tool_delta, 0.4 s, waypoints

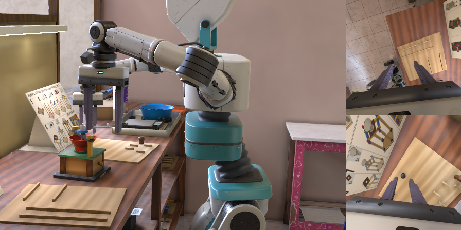R -357 493 2126, 0 100 -1, 98 0 17, 41. L -183 299 1344, 0 100 0, -97 0 25, 75. Base. Camera 573, 1 19 98, 100 -3 0

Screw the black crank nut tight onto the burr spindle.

R502499557500500496500 L500500500 B500500500
